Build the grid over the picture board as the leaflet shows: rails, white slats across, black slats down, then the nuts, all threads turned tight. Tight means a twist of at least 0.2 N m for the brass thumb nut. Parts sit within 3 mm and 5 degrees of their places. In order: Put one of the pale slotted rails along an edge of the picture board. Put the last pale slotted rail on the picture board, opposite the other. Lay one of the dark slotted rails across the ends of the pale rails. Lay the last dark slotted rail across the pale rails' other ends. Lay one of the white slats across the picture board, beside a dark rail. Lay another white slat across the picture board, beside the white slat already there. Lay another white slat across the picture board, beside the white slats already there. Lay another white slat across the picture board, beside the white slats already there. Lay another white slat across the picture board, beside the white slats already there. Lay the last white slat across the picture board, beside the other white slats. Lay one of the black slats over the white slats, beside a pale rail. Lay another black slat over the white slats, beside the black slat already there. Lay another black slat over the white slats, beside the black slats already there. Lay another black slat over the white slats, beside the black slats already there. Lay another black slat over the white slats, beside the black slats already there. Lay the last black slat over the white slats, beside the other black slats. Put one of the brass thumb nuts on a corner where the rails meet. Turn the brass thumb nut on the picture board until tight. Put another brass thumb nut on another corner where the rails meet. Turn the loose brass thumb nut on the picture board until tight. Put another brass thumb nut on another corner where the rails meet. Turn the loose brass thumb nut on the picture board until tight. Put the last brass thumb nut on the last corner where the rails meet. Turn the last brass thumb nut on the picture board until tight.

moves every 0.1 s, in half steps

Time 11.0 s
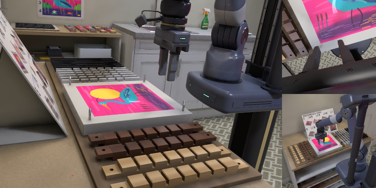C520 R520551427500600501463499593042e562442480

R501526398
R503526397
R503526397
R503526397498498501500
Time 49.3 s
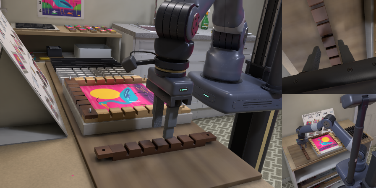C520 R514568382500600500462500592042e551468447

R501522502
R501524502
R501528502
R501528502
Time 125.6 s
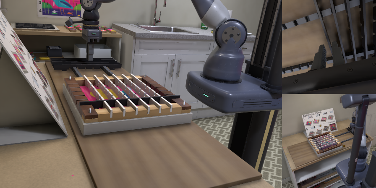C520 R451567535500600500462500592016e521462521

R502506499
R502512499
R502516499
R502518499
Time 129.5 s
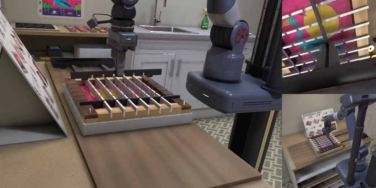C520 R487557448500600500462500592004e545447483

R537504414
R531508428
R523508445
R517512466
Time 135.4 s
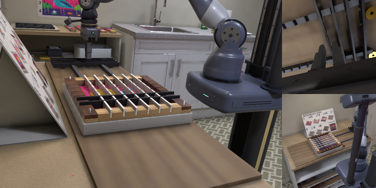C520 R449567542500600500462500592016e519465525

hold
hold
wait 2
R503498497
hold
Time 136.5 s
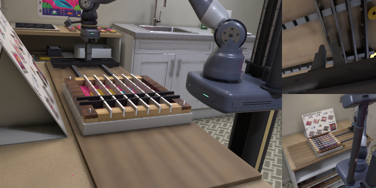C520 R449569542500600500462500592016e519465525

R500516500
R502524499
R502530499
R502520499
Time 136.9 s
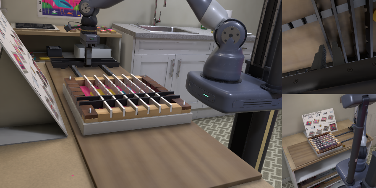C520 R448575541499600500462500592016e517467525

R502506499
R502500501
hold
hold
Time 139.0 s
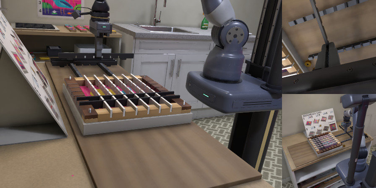C520 R463557506499600500462499592004e535449506

R544500402
R544498402
R543498400
R543500400499500498500
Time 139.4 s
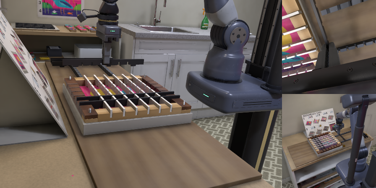C520 R474557480499600500462499592004e540447497

R541498400
R542498402
R544500402
R542500404
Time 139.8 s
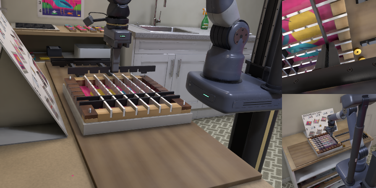C520 R483557458500600500462500593004e544447488

R541502406
R534506419
R527510436
R519514457
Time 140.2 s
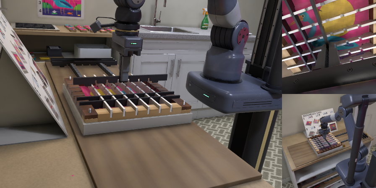C520 R491558439500600500462500592004e546449479

R512514476
R506508492500500500500
hold
R501498502
hold
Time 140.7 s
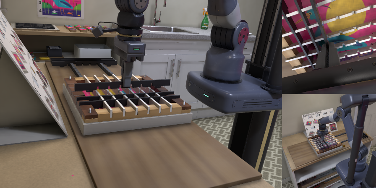C520 R492560436500600500462500592004e545450477

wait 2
R501498504
R499498504
R499498504
hold
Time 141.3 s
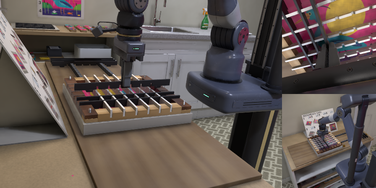C520 R492560436500600500462500592004e545450477

hold
R501502502498500501500
R500506500
R502514501
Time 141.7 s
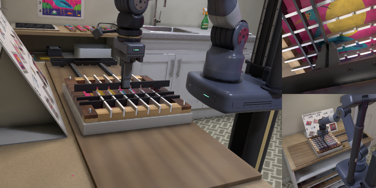C520 R492562436500600500462500592004e545450477

R502522501
R501526502
R501524502
R501516502
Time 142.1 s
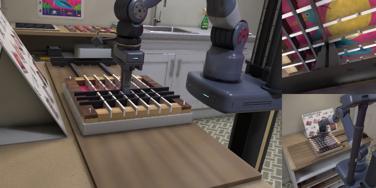C520 R492567436500600500462500592004e543452475

hold
hold
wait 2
R501500502500500500512
hold
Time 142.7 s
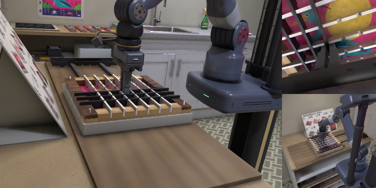C520 R492567436500600500462500592010e542452475

hold
hold
R500486506
R497464511
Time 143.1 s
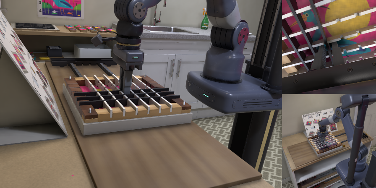C520 R492565437500600500462500592016e543452476

R489458534
R474470566
R464486590
R463496594
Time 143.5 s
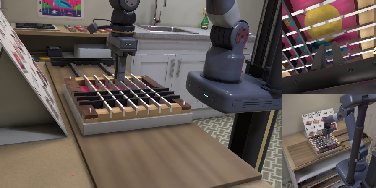C520 R485560452500600499462501592016e543448483

R462498597
R462500597
R462500597
R463498594
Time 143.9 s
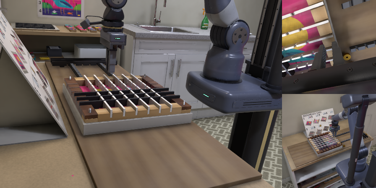C520 R477560473500600499462501592016e540448493

R463498594
R461498595
R461500595
R461500595
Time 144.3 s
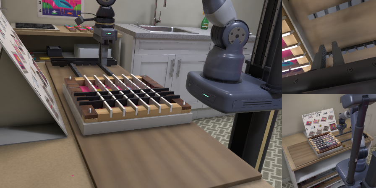C520 R468560494500600499462500592016e536449501

R461500595
R461498595
R461498595
R463498594
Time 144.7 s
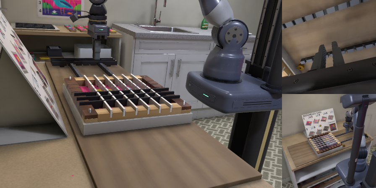C520 R459560515500600500462500592016e530453510

R462500597
R461500593
R462502590502500499500
R464506590
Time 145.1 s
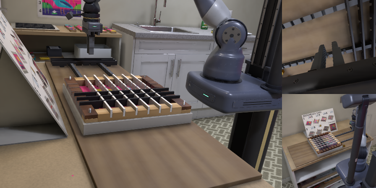C520 R451561536500600500462500592016e524459520

R469514578500500500500
R476522561
R483526542
R492524521
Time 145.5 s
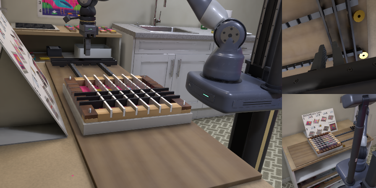C520 R446566548500600500462500592016e518466528

R498516507
R501506502
hold
hold
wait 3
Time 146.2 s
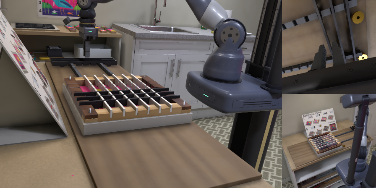C520 R446567549500600500462500592016e517468528

R503498497
hold
hold
hold
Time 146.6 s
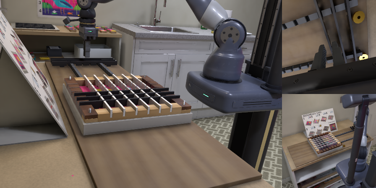C520 R446567548500600500462500592016e518468528

R502506499
R501514498501500502500
R501518498
R500518500
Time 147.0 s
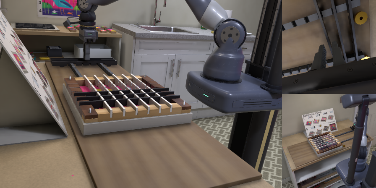C520 R446571548499600500462499592016e517468528

R501524502
R502528501
R502520499
R502508499
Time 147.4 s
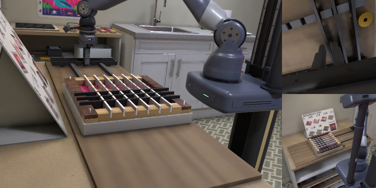C520 R446575548499600500462500592016e515471529

hold
hold
R502498499499500502484
hold
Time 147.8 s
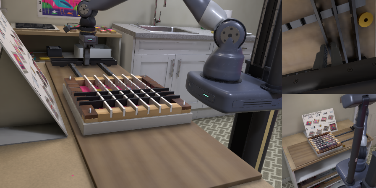C520 R446576548498600500462500592007e515471529

R502498499500500500500
hold
hold
hold
R502470499
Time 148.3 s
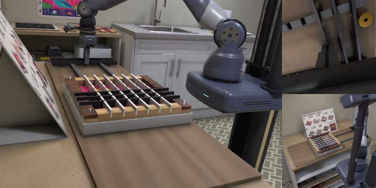C520 R446576548499600500462500592004e515471529

R505440494
R512420476
R522420454
R533440428
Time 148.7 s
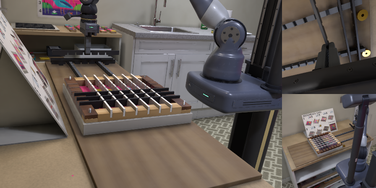C520 R448560543498600500462499592004e522462525

R540470409
R543488400
R544496402
R546498401499500498500
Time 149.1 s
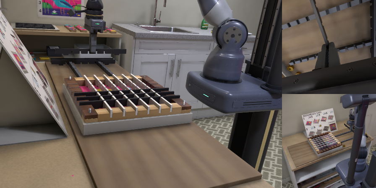C520 R456557522499600500462499592004e529453514

R545498399
R544498402
R545500399
R543500400
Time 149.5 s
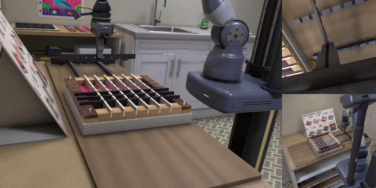C520 R466557499499600500462499592004e536449505

R544498402
R544498402
R543498400
R543498400
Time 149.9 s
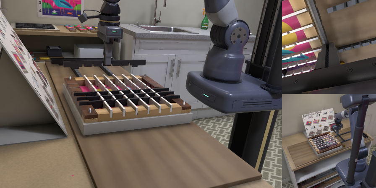C520 R475557476499600500462500592004e541447495

R544500402500500500500
R542502402
R539502407
R535506421
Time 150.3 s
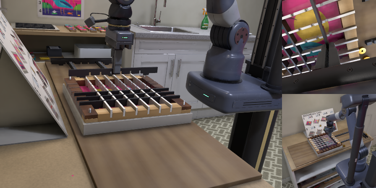C520 R484557454499600501462499592004e544447486

R528510440
R517512459
R512514476
R505510490
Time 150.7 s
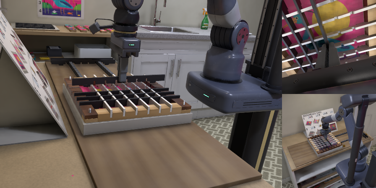C520 R489560444500600500462500592004e544449481

hold
hold
hold
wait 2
R499498504
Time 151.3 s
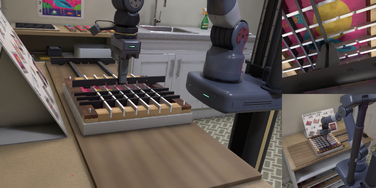C520 R489560443500600500462500592004e544449481

hold
hold
hold
R501502502
R501506502498500501500
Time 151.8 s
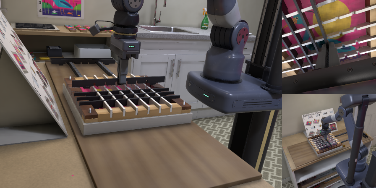C520 R489561444500600500462500592004e544449481

R501514502
R502522501
R502526501
R501524502
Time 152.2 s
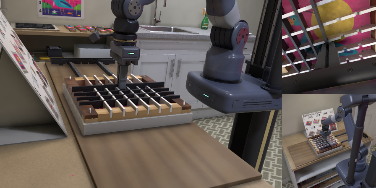C520 R489566444500600499462500592004e542450479

R501514502
hold
hold
R501500502499500498512
hold
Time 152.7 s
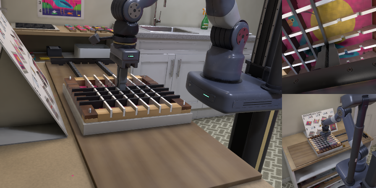C520 R489567443499600499462501592007e541451479

hold
hold
R501494504
R499474511
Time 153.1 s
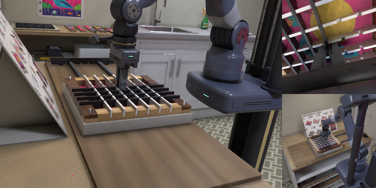C520 R489567444500600499462501592016e541451479

R493456525
R477464557
R463482588
R460494604
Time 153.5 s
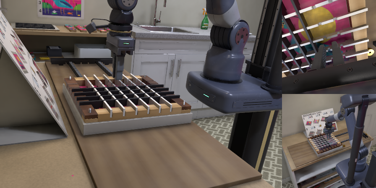C520 R484560456500600499462501592016e542448486

R461498601
R458498604
R458498604
R458500604
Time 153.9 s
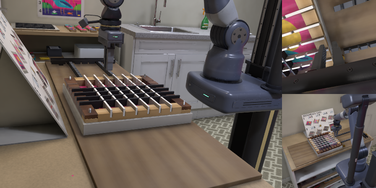C520 R475560478500600499462501592016e539448496

R459500602
R457498602
R458498604502500499500
R459500602
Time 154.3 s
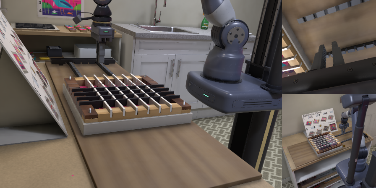C520 R465560501500600499462501592016e533451506

R459500600
R459500602
R457500602
R459498600
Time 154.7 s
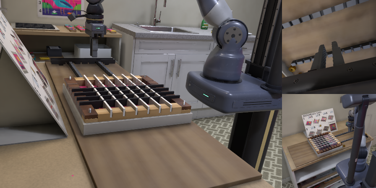C520 R456560524500600499462501592016e527456516

R459498602
R461504599
R463510592
R468518581
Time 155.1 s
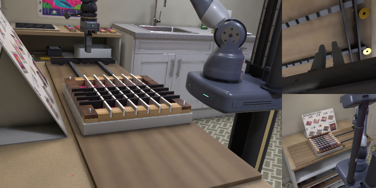C520 R447561546500600499462501592016e520464526

R476524561
R486526536
R494522516
R499512504
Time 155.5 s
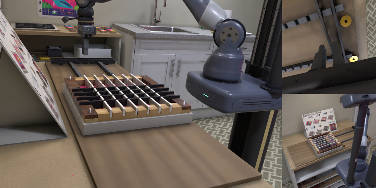C520 R443567555500600500462500592016e516471532

hold
hold
R502498499
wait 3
R503498497
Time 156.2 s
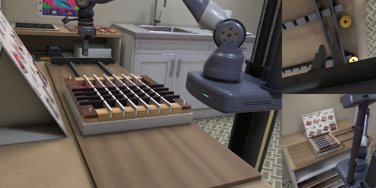C520 R443568555500600500462500592016e515471532

hold
hold
hold
R502506499
R502514499501500502500
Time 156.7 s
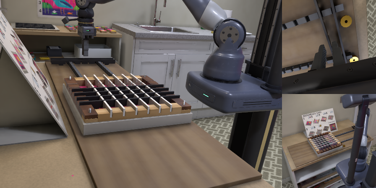C520 R443568555500600500462500592016e515471531

R500518500
R500516500499500502500
R500522500
R502528499
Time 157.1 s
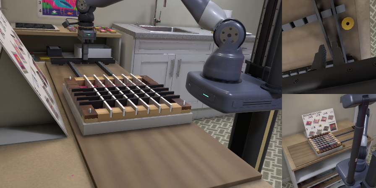C520 R443573555499600500462500592016e514473532

R502522499
hold
R502500501
R502498501500500500484
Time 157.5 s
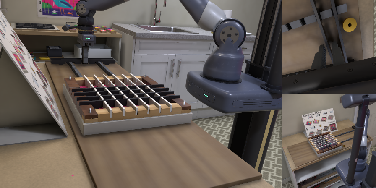C520 R443576555499600499462500592016e514474532

hold
R502498499
hold
hold
hold
